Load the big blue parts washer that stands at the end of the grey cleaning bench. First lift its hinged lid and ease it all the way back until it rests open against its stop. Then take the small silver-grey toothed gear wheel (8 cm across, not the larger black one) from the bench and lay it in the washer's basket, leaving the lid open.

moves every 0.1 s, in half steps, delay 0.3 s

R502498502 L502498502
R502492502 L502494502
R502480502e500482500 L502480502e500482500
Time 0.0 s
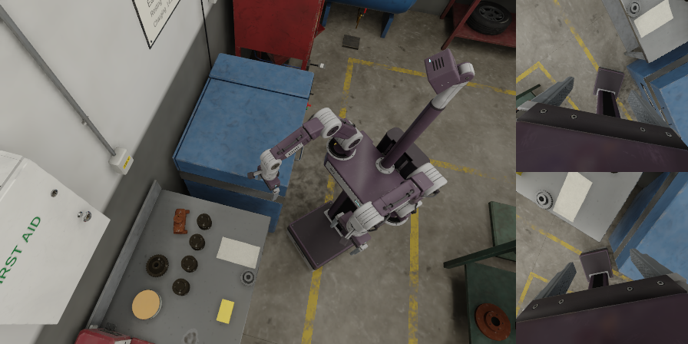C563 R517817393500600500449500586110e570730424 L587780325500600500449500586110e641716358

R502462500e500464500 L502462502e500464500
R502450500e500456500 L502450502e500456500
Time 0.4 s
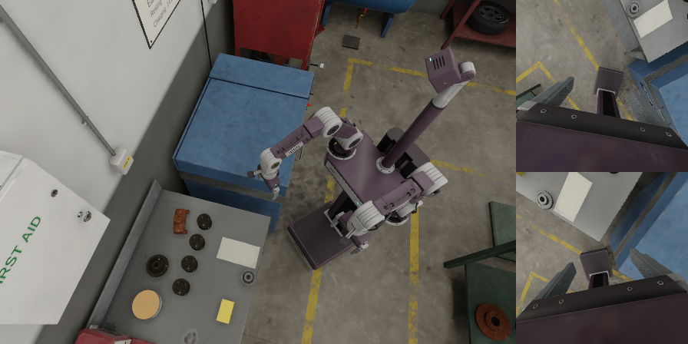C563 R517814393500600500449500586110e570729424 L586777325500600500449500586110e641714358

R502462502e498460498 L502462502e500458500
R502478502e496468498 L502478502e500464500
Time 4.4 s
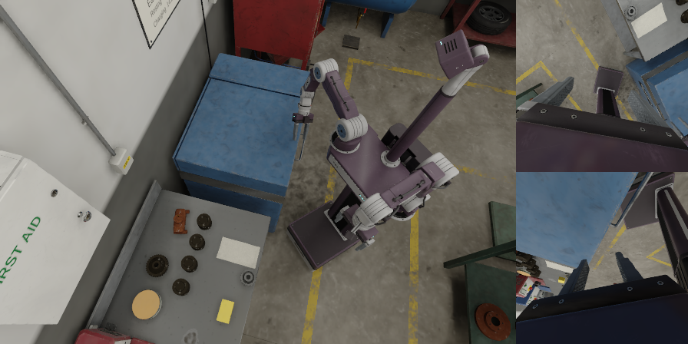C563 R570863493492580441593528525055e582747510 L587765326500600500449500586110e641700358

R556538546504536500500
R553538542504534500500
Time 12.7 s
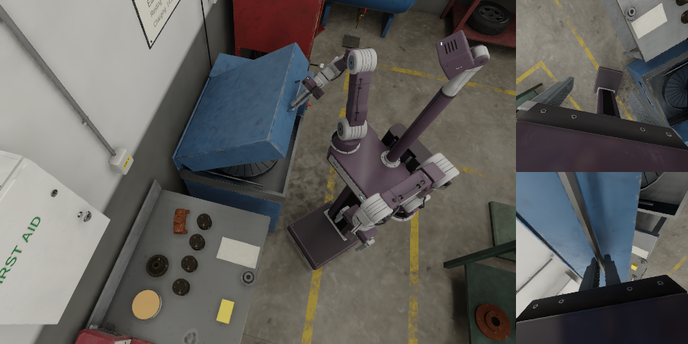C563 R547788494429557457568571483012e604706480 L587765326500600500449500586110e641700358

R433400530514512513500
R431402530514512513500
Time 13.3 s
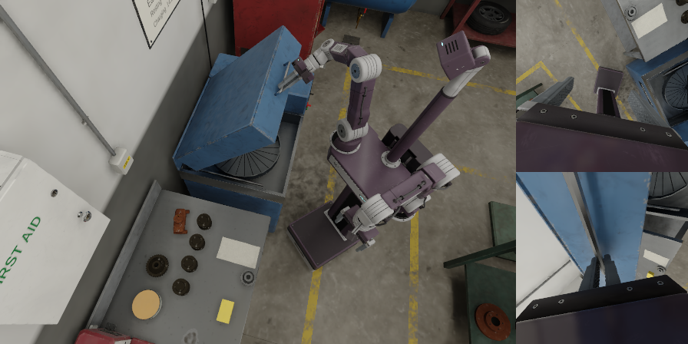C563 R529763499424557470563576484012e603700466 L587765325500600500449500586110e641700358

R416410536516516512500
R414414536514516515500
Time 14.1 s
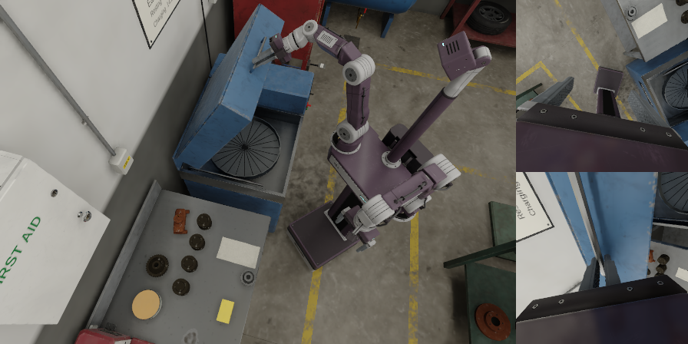C563 R498735507416554492555583486012e596701465 L587765325500600500449500586110e641700358

R406436539515516522500
R410442537513516525500
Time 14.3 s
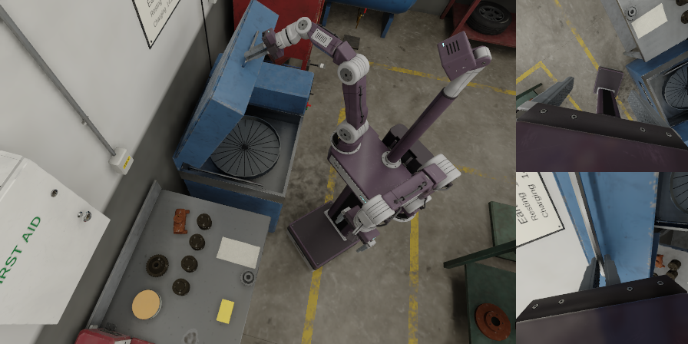C563 R489729510414551498551585487012e592703467 L587765325500600500449500586110e641700358

R416446536513514525500
R422452535511514525500
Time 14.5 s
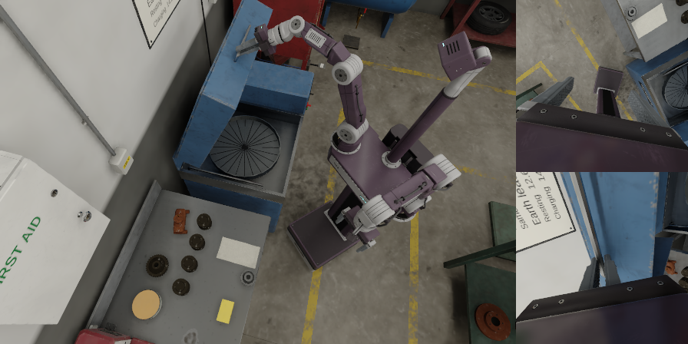C563 R480724512412547505546588488012e587705469 L588765325500600500449500586110e641700358

R427456533511514523500
R435460532509512523500
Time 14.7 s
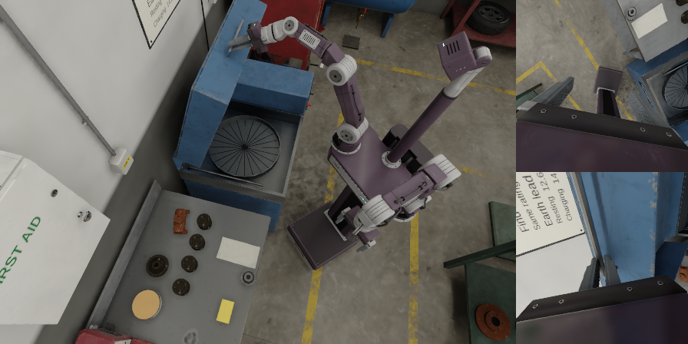C563 R474721514410543509542590490012e582707470 L588765325500600500449500586110e641700358

R441464529509510523500
R447466528508510521500
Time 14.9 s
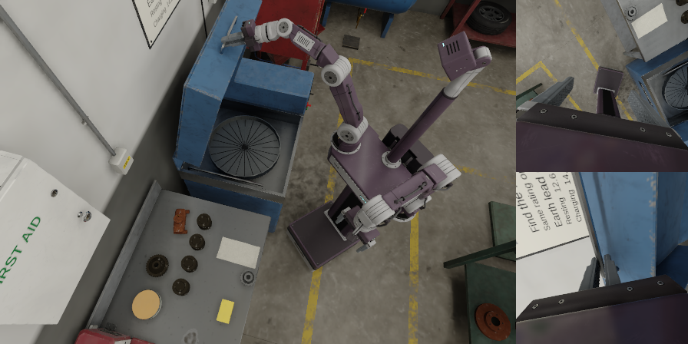C563 R465717516408536515535593491012e578710471 L587765325500600500449500586110e641700358

R453470526506510519500
R455472525506508519500
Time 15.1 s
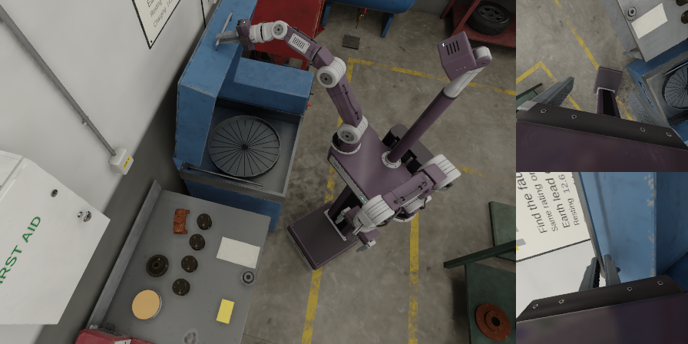C563 R460714518406530518529595493012e574712472 L587765325500600500449500586110e641700358

R459472525506508519500
R461474525506508517500
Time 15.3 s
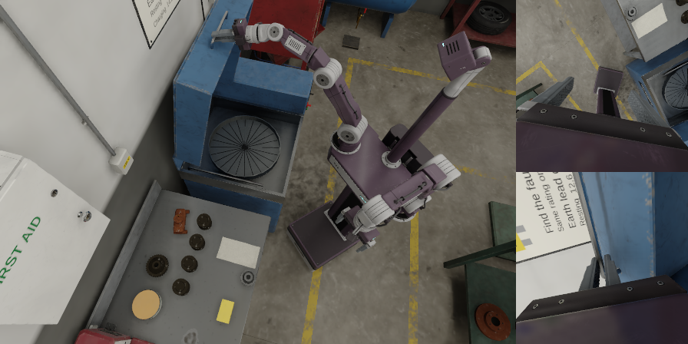C563 R456713519406525521525597494012e571714473 L587765325500600500449500586110e641700358

R463474524506508517500
R467474524504508518500
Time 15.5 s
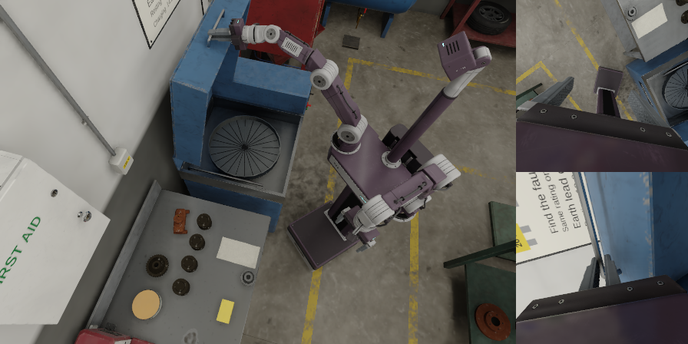C563 R452711520405521523520598495012e568717473 L587765325500600500449500586110e641700358

R497490508500500500500
hold
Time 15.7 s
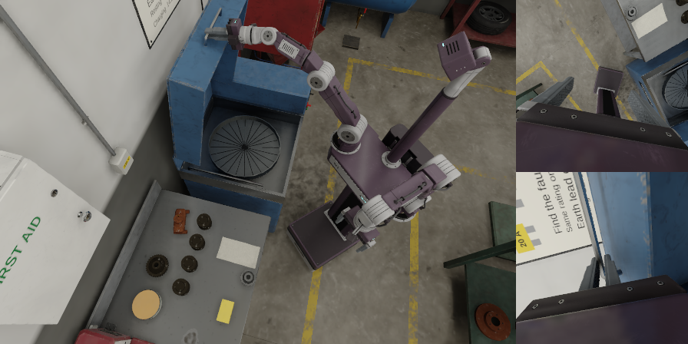C563 R449710521405517525516599496012e566719474 L587765325500600500449500586110e641700358

hold
hold
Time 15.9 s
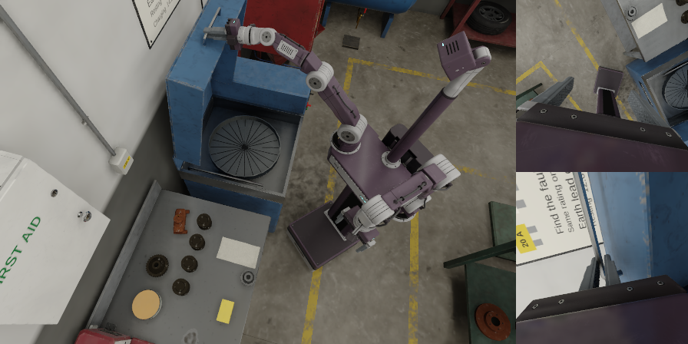C563 R448710521405516526516599496012e565720474 L587765325500600500449500586110e641700358

hold
hold
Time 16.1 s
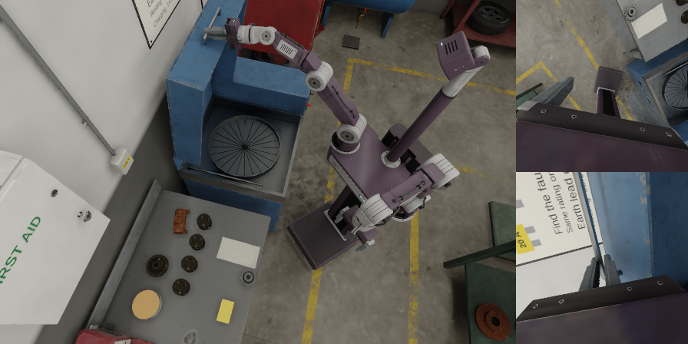C563 R448710521405518526517598496012e565720474 L587765325500600500449500586110e641700358

R499492506
R501494506
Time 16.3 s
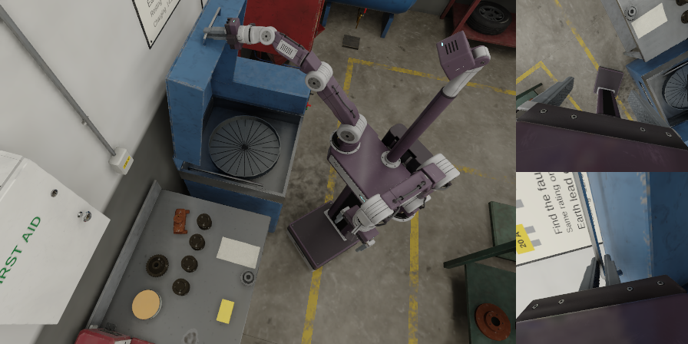C563 R448710521405518525517598496012e565720474 L587765325500600500449500586110e641700358

R500494504
R502496504500500502516
R502508504
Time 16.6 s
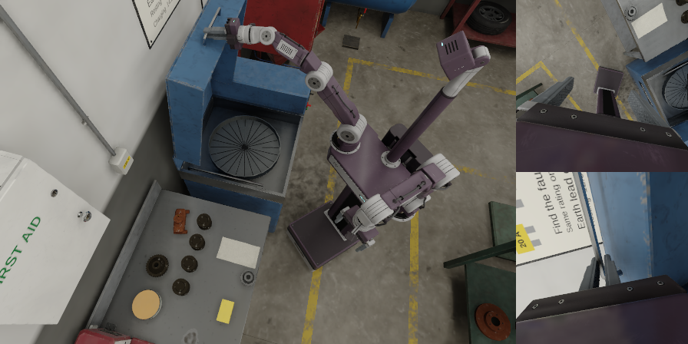C563 R448710521405518525517598496012e565720474 L587765325500600500449500586110e641700358

R504508502500500498500
R508500499
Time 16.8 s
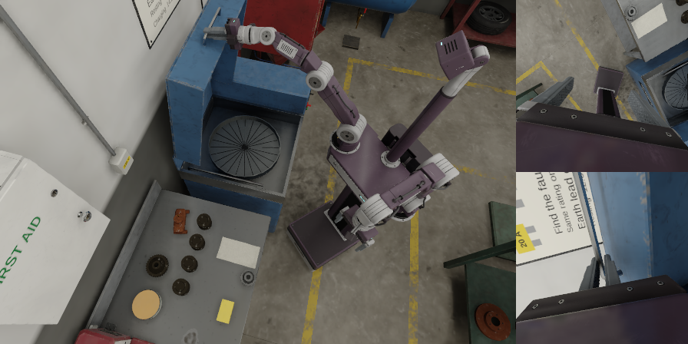C563 R448710521405517525517599496012e565719474 L587765325500600500449500586110e641700358

R511494495500500498500
R511494495500502496500
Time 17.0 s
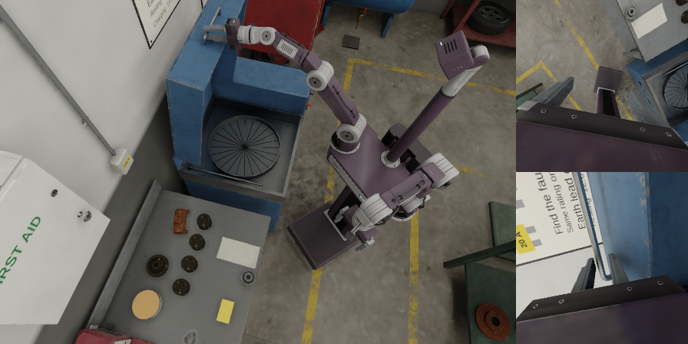C563 R448710521405517525516599496028e566719474 L586765326500600500449500586110e641700358

R511496495
R514496496502498496500
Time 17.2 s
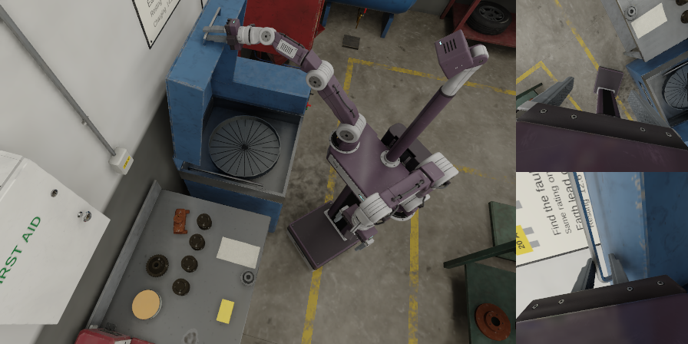C563 R448712522405518525518598496028e566719474 L586765326500600500449500586110e641700358

R522492496503496494500
R533488486507494489500
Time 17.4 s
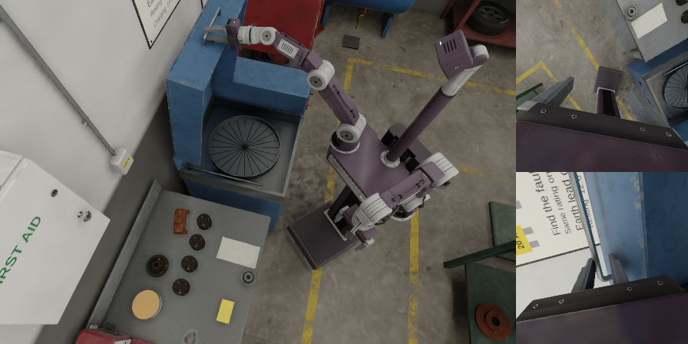C563 R449712521405519526519598495028e566718473 L586765326500600500449500586110e641700358

R543482469513492486500
R548476444516486484500
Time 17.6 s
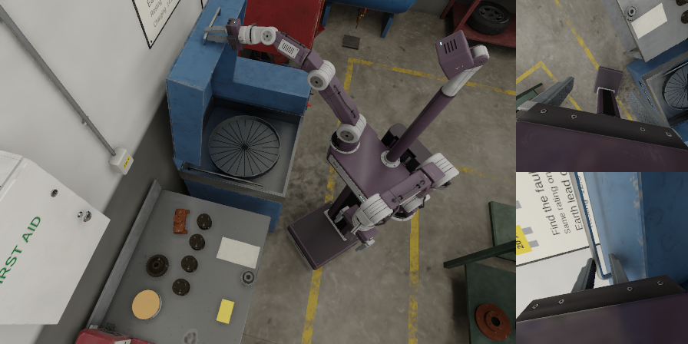C563 R450712521406520526520598495028e567718473 L587765326500600500449500586110e641700358

R545476418518480482500
R537480399520474482500
